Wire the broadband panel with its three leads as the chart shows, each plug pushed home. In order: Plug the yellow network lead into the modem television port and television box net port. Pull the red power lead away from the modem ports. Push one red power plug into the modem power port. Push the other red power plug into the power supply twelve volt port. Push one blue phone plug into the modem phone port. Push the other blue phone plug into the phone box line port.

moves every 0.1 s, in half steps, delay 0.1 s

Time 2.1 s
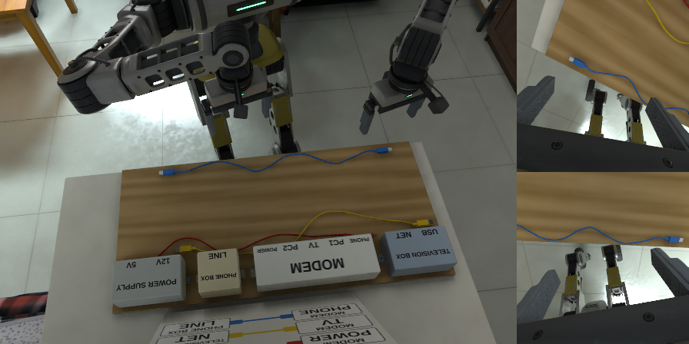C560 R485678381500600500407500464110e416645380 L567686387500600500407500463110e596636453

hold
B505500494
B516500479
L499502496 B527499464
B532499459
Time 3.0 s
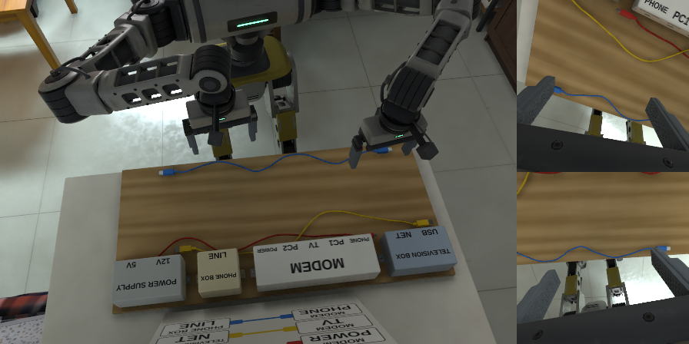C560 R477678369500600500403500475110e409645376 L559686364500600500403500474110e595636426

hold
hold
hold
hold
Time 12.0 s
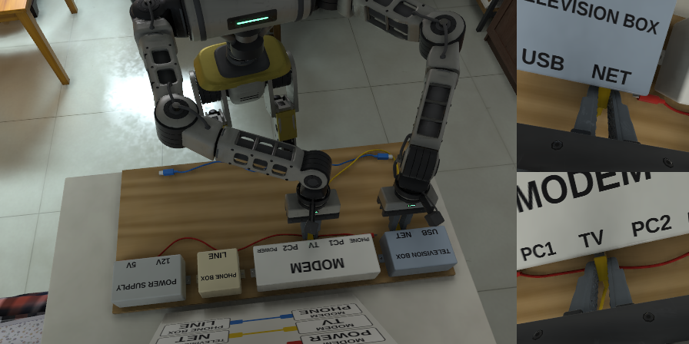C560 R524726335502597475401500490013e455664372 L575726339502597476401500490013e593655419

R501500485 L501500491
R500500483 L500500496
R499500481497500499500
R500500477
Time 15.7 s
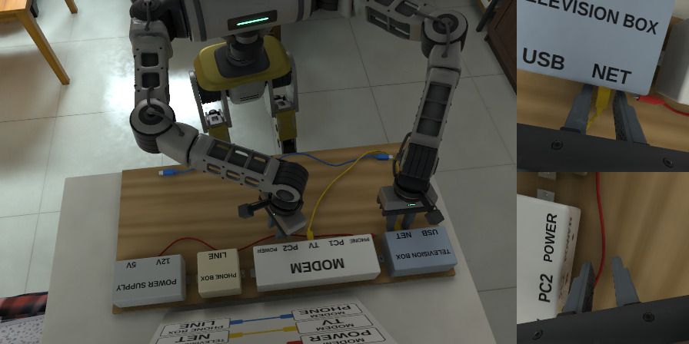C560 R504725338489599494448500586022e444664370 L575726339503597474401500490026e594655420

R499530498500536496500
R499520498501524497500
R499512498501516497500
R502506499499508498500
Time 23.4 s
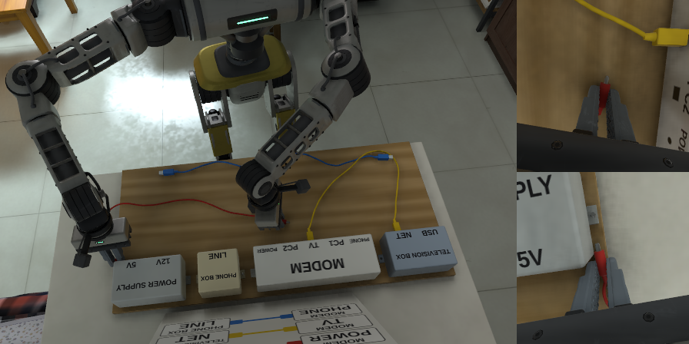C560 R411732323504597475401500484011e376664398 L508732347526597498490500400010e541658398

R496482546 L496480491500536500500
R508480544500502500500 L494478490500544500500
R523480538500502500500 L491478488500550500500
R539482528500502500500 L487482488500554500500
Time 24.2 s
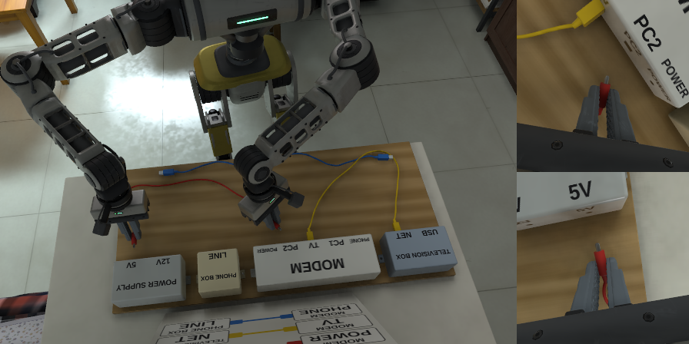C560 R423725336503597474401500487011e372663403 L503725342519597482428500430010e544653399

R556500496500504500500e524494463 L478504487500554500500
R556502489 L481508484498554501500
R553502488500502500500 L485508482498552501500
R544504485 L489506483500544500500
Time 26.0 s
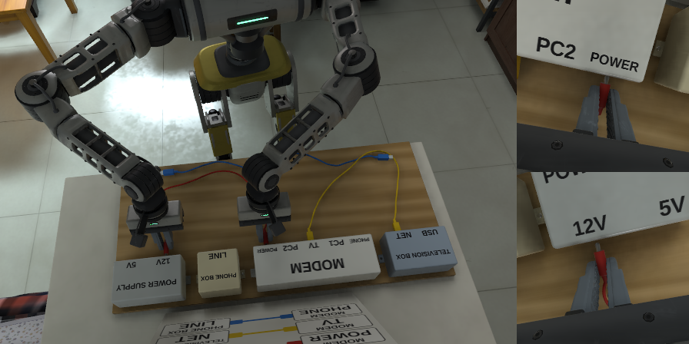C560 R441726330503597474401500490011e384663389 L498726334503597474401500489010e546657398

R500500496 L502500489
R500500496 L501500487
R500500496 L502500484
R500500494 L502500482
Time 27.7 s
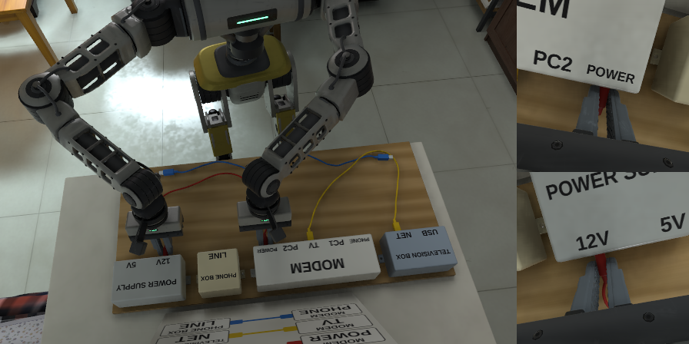C560 R441726327502597476401500490011e386663387 L498726331503597475401500489010e543659398

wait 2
R500502494 L501500497
R501502502 L500500500
R501500504
R501500504
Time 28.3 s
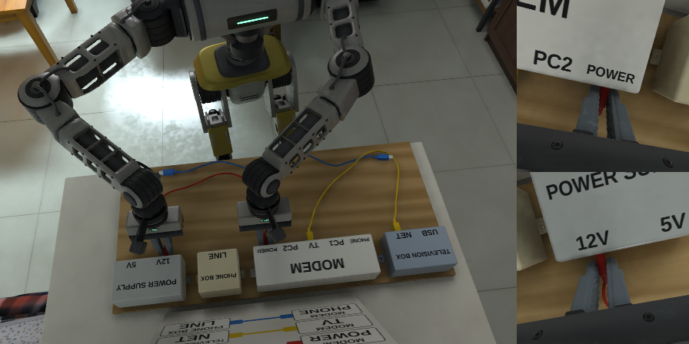C560 R441726327503597475401500490011e386663388 L498726331503597475401500490010e544658398

hold
hold
R501500502500500500515 L501500497500500500515
R500500500
L500502500
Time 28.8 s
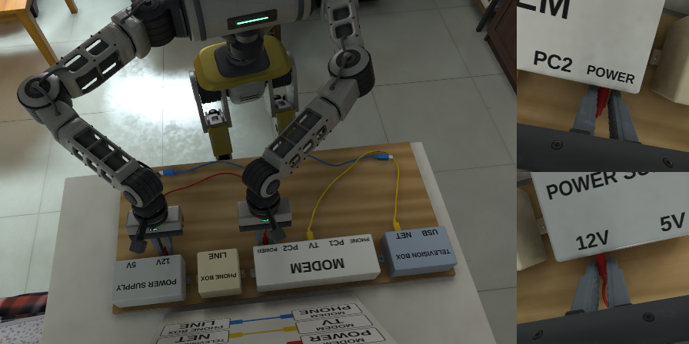C560 R441726327503596474400500490011e385663388 L498726331503597474401500489026e544658398

hold
hold
R500500500
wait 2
R498492507500504500500 L506486515500496500500
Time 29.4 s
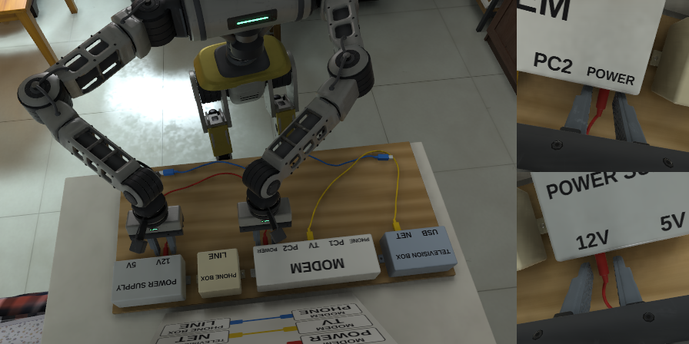C560 R441726327503597474401500490026e386663388 L498726331503597475401500490025e543659398

R498482518500510500500 L516472530500490500500
R498472535500522500500 L541464551500480500500
R497470548500536500500 L564466567500470500500e582444518
R496474557500546500500e488486513 L579472572500460500500e583442526
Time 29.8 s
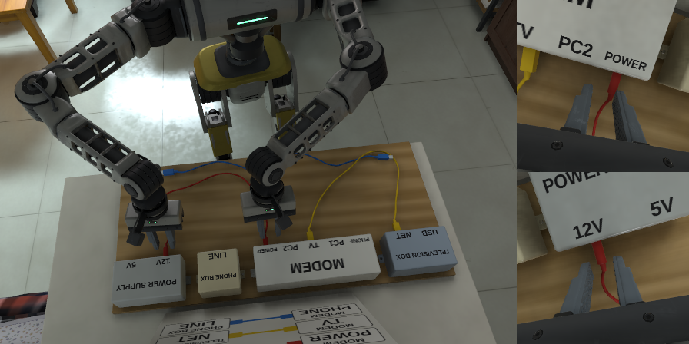C560 R440723331500597474400500499026e384662389 L502721337505597475402500482025e551653399

R496480562500550500500 L586478572502454499500
R496486563500552500500 L589484571502452499500
R496490563502554499500 L592490572502450499500
R498492563502554499500 L591494570503450501500
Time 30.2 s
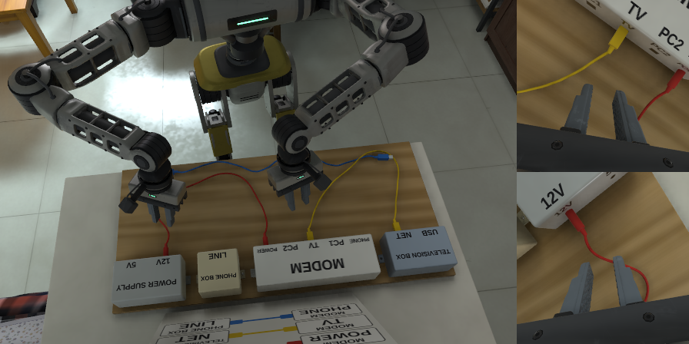C560 R439718344491596475406500534026e381660392 L520716353513596477412500452025e569642406

R499494565501552502500 L592496567502450499500
R497498565501552502500 L594500567502452499500
R497500565500554500500 L594502567502452499500e566484556
R500502566502554499500 L594504567500452500500
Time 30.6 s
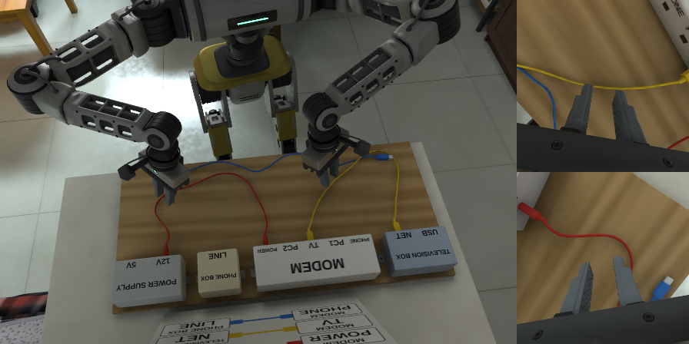C560 R439717356483596480423500564026e381660392 L537715366519597482432500426025e585638417

R500504566502554499500 L593504565502450499500
R500506566500554500500 L595508562502450499500
R499508565500552500500e502500499 L592512561502454499500
R499510554500544500500e500500500 L580516551502460499500
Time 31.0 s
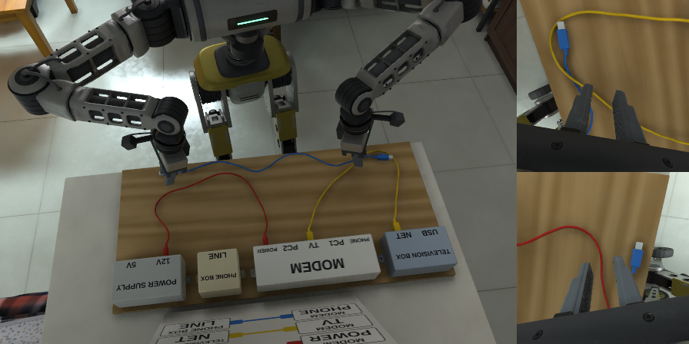C560 R438718371477597488455500589026e381661392 L557716381524597490463500407025e599638431

R499512541500536500500e500504500 L562518538499468498500
R499512526502526499500e502504499 L538518522499478498500e524528529
R499510515502516499500 L523514508502486499500e516528513
L511510502
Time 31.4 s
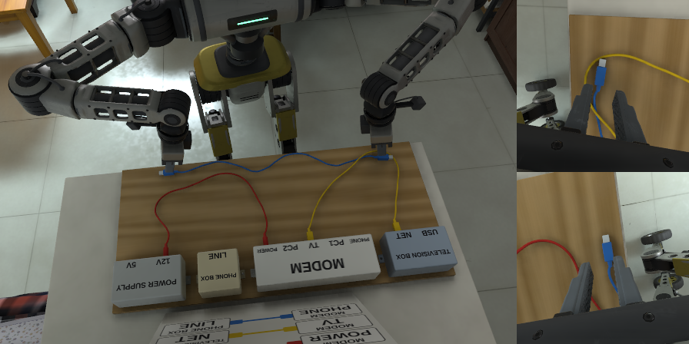C560 R438720382475597496486500599026e381661393 L573720392526597497491499400025e607642442

R500504500 L503504501
hold
hold
R494512500500502500500 L506514498500498500494
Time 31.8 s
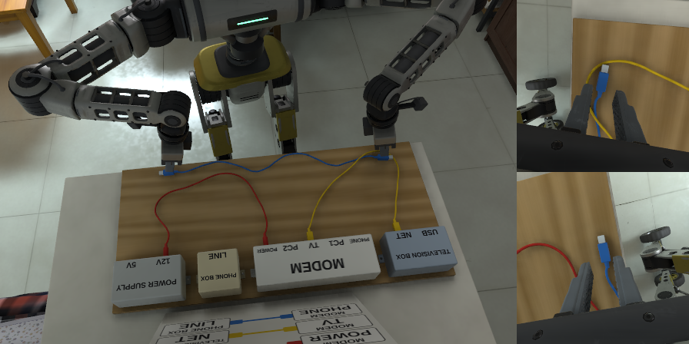C560 R438721382475597497489500599026e381661392 L575721392526597499494500400025e607644442

R487528501 L510530498500494500500
R487542501500502500500 L507542502500494500500
R494546500500502500500 L503544501
R498538501 L502536499e502526493
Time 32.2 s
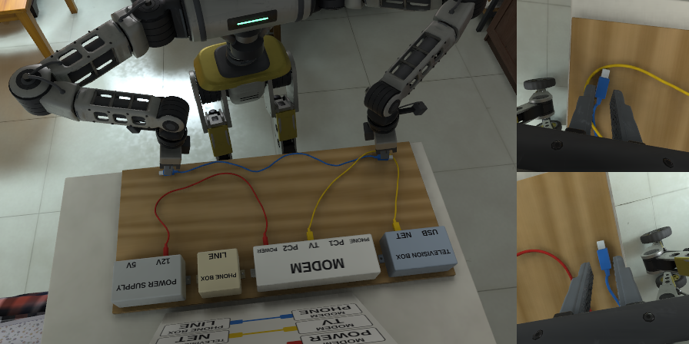C560 R436726382474597498490500600026e379663394 L576727392526597500497500400019e608646441

R500524500 L502522499e504526499
L500510500e502514499
R500502500 Le499506498
hold
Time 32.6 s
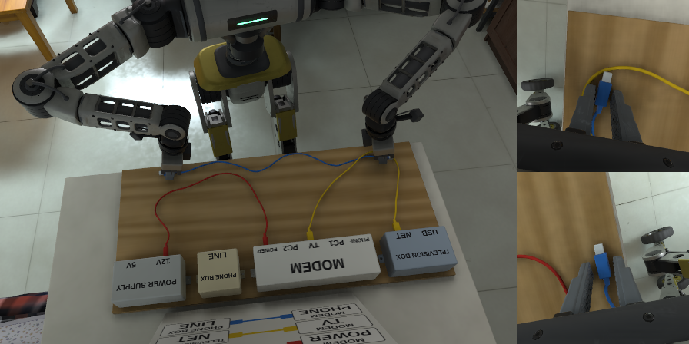C560 R436732383474597498491500600026e380666394 L576732392526597500498501400019e608651440

hold
R500500500500500500474 L500500500500498500480
hold
hold
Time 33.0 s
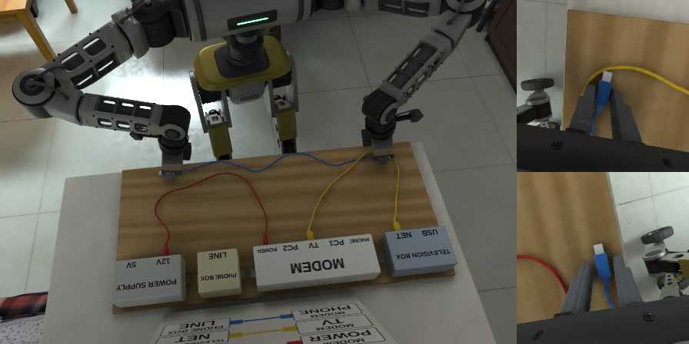C560 R436732383475597498491500600024e380666394 L576732392526597500498500400013e608651440

hold
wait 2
R501486497500496500500 L496496489500504500500
R503468492500490500500 L491492476500510500500
R512452480500476500500 L483488462500522500500
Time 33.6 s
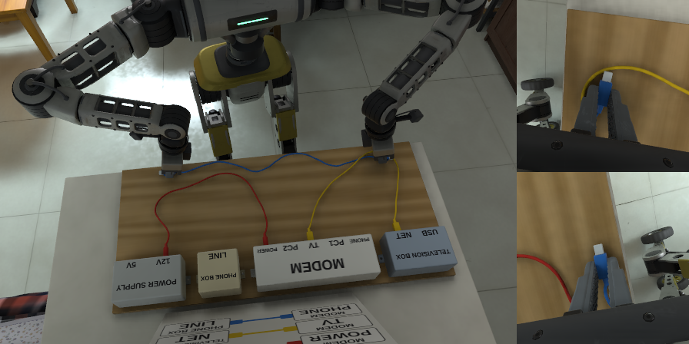C560 R436731382475597497490500599013e380665394 L576732391526597500497500400013e608651439

R520444469500464500500 L477486451500534500500
R530448456501456502500 L472484444498542501500
R538458449501450502500 L470486443498546501500
R545472444500446500500e535480469 L466490445500548500500
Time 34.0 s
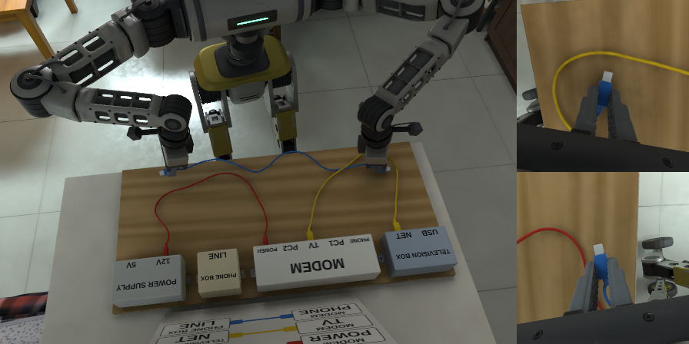C560 R440720376476597491466500594013e382661391 L571729381525597494474500403013e604649433

R548482441499446498500 L464490445500550500500e475492469
R548490436499446498500 L465490447500550500500
R548498436500446500500 L465492447498548501500
R549508438500446500500 L463498448498548501500
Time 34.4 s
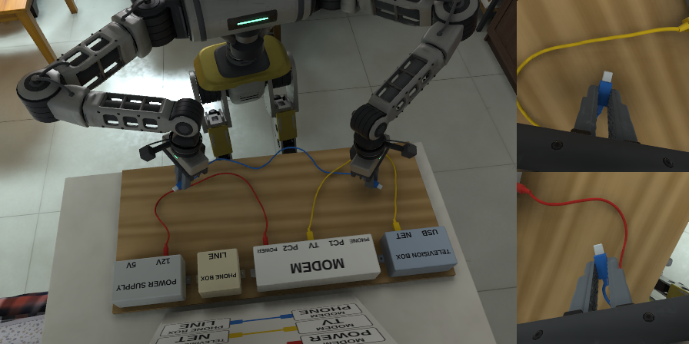C560 R450715363481597483432500573013e390657384 L564726369521597485441501419013e599648426

R547510439499448498500 L462496446500548500500
R545516438499446498500 L460496447500550500500
R543522439500446500500 L461498449498550501500
R541528439498446501500 L465500447498548501500
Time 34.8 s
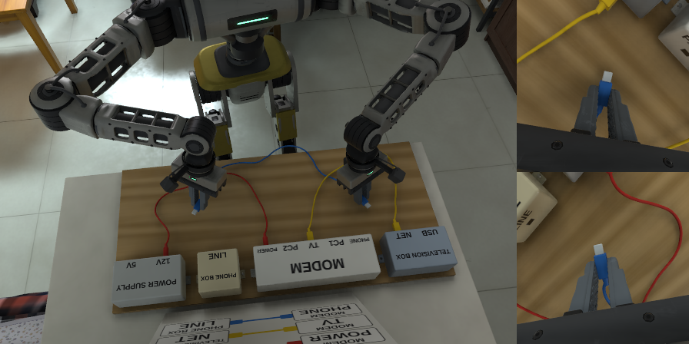C560 R461718350490597477408500540013e397658380 L556726357514597479416501446013e593649420

R537532441497448499500 L468500446500548500500
R526530449499454498500 L476502454500542500500
R517526459500464500500 L485502461500532500500
R511516472500476500500 L492500473500522500500
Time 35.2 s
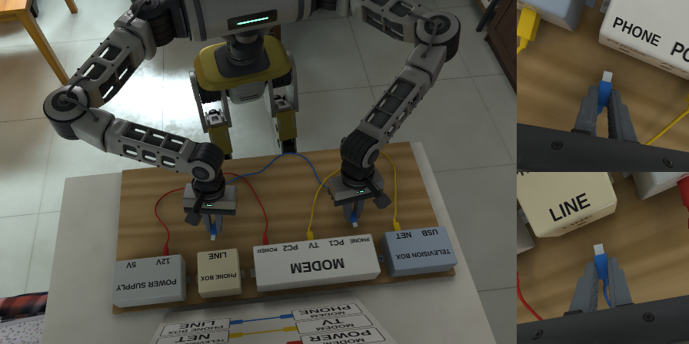C560 R469724337499597474400500503013e403661377 L549726346506597475402500478013e588652415

R504508483499484498500 L498500484500514500500
R501502491 L499500492
L499500498498502501500
R500500500
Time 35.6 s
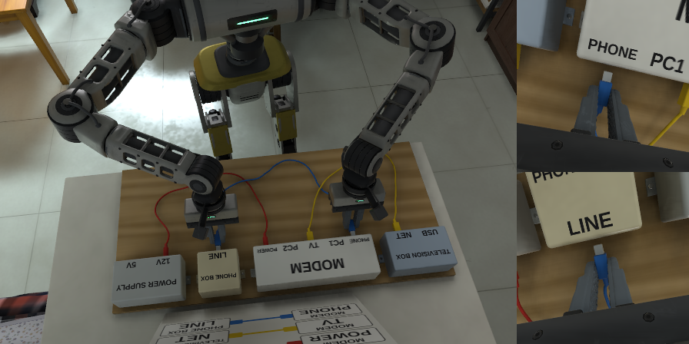C560 R470726333503597474401500490013e404663376 L549726342503597475401500489013e586654413

L503500501500500500500
hold
hold
R499500498 L503500497
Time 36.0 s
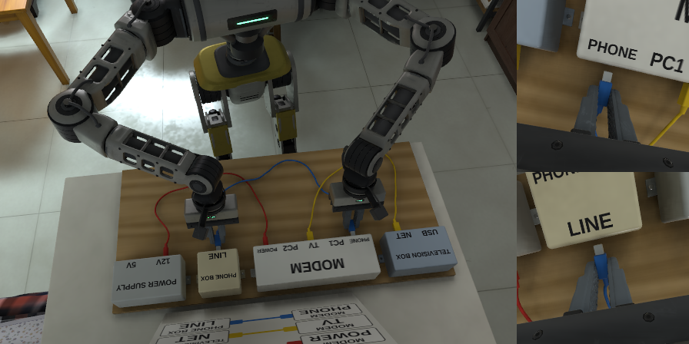C560 R470726333503597474401500490013e404663376 L549726342503597474401500490013e586654413

R500500496 L506500493
R500500496 L505500492
R500500496 L503500490
R500500494 L503500490
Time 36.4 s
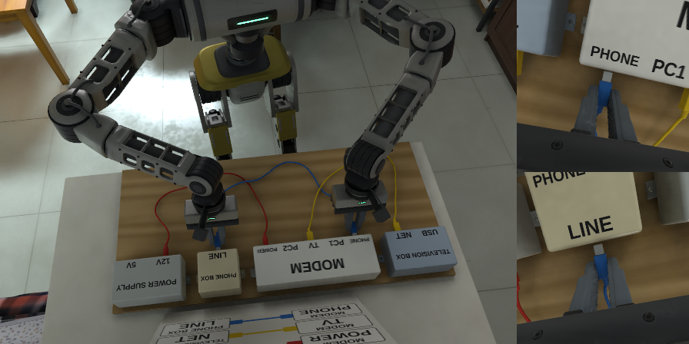C560 R470726332503597474401500490013e404663376 L550726340503597474401500490013e586654413

R500500494 L502500489
R500500496 L502500489
R502500495 L501500487
R502502493 L501500485
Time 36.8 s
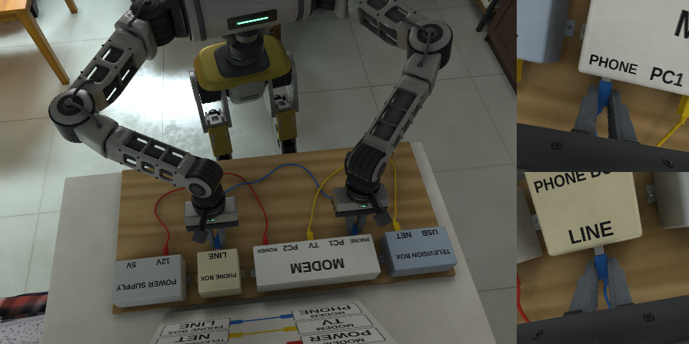C560 R470726331503597474401500490013e404663376 L550726339503597475401500490013e585655412

R502500493 L502500482
R500500494 L503500480
R501500491 L503500480
hold
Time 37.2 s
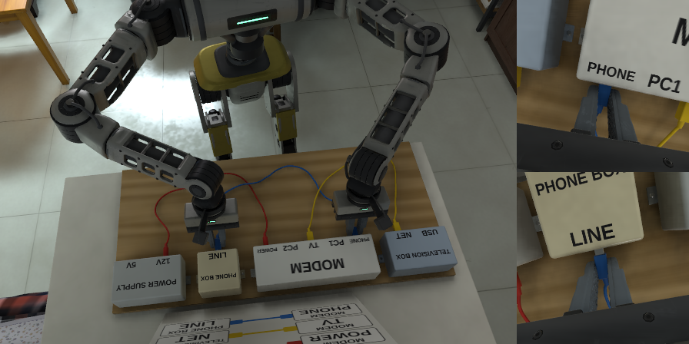C560 R471726331503597475401500490013e405663376 L550726337503597476401500490013e583656411

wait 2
R501500491 L503502486
R501500487 L502502489
R501500485 L501502491
R502500482 L502500493
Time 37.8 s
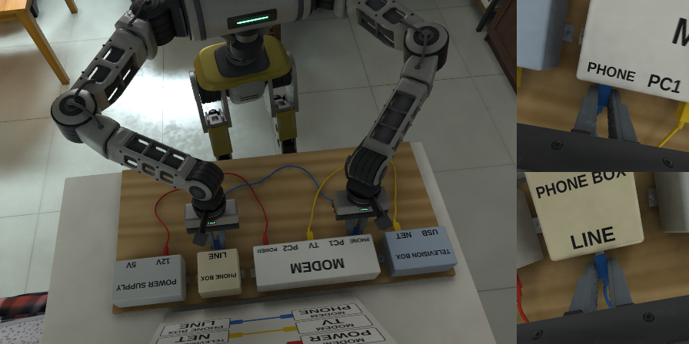C560 R471726330503597475401500490013e405663375 L550726337503597476401500490013e583656411

R501500480 L500500496
R500502478
R502500482
hold
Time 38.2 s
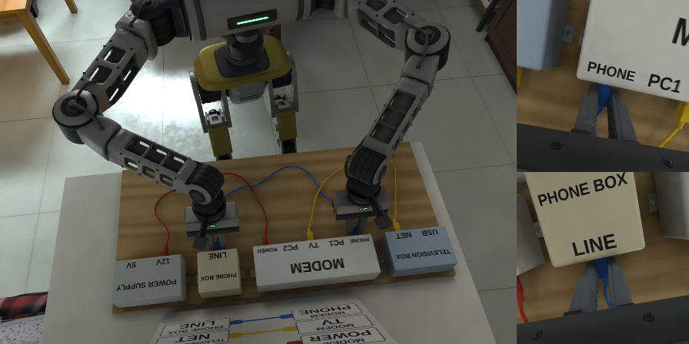C560 R471726329503597476401500490013e406663375 L550726337503597475401500490013e584655411

R500502483496500500500
L500500496
hold
R500502489 L501500497
R499502498 L500500500
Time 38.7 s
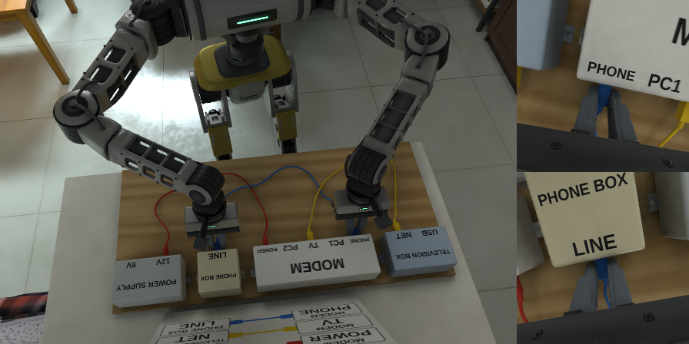C560 R471726329502597476401500490013e407663375 L550726337503597474401500490013e584656411

R501500502 L501500502
R501500502
L501500502
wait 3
R500500500500500500514 L500500500500500500514
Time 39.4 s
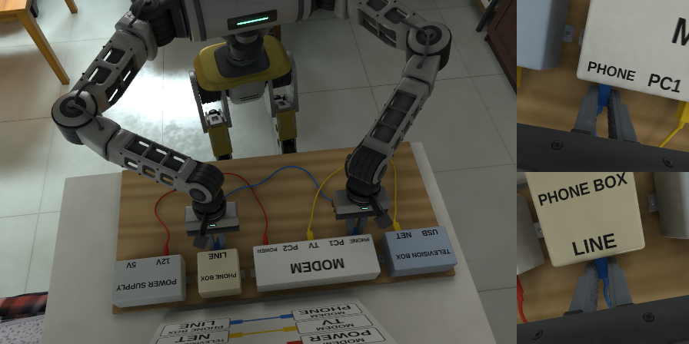C560 R471726329503597474401500490013e406663375 L550726337503597474401500490013e584655412

R500500500500500500513 L501500497500500500513
R499500498
hold
hold
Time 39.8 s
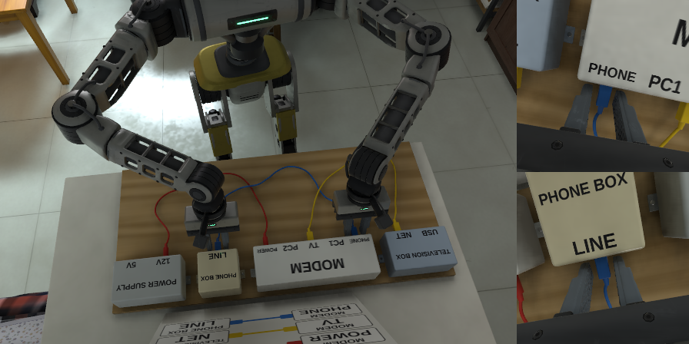C560 R471726328503597474401500490026e406663375 L550726337503596474401500490026e584655412

hold
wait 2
R499484509 L500484511
R498464522 L498464522
R498442539 L495442538e522454524
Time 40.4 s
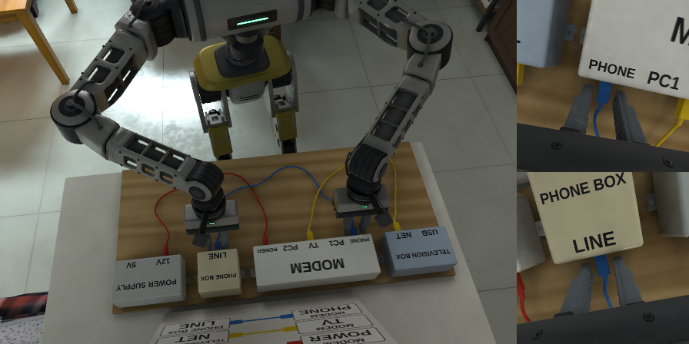C560 R471724330503597474401500490026e405663375 L550724338503596474401500490026e585655412

R497430553 L495430553e527448530
R493424560 L496424562
R494426562 L495426564
R495438555 L496438557
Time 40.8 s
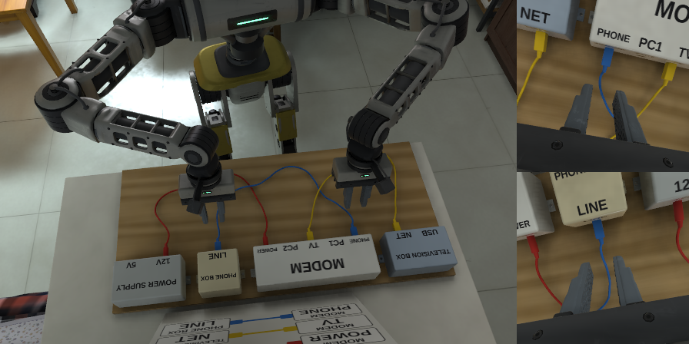C560 R469709341503596474401500490026e400657378 L549709350503596473401500490026e591645419

R496452546 L496452545
R497468531 L497468531
R498482518 L499480520
R499492509 L499492509
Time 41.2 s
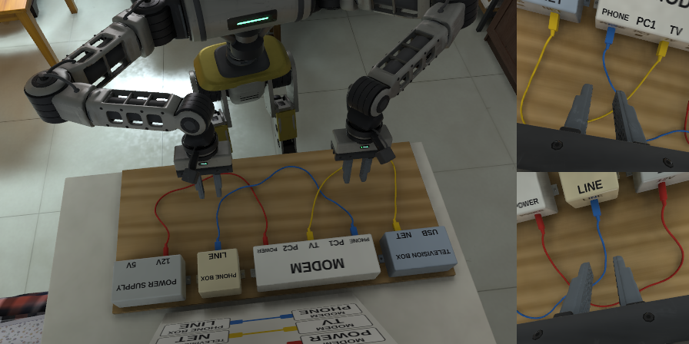C560 R468700350503596474401500490026e397652380 L548699359503596474401500490026e595639426

hold
hold
hold
hold
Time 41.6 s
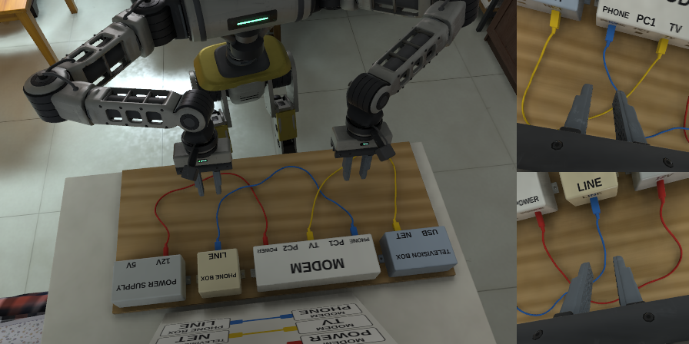C560 R468699351503597474401500490026e397652380 L548699359503596474401500490026e595639426

hold
hold
hold
hold
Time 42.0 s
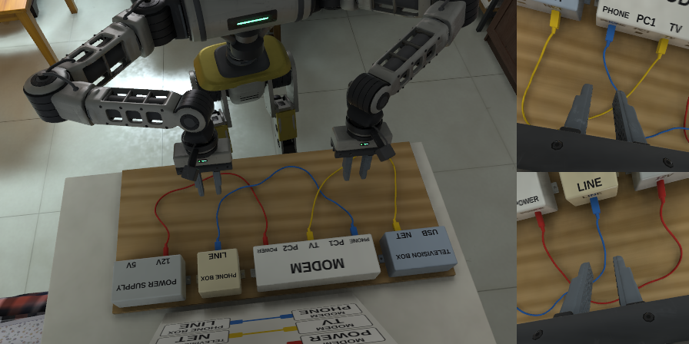C560 R468699351503597474401500490026e397652380 L548699359503597474401500490026e595639426

hold
hold
hold
hold
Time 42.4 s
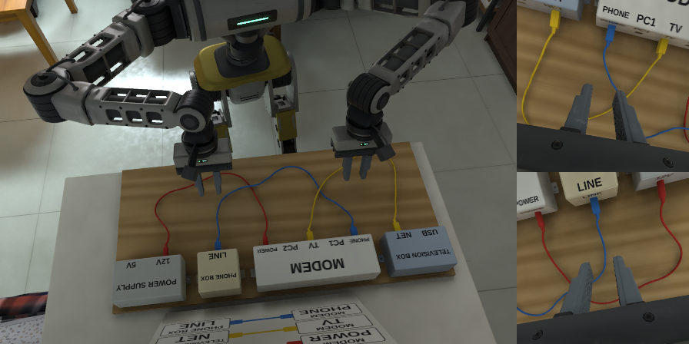C560 R468699351503597474401500490026e397652380 L548699359503597474401500490026e595639426

done
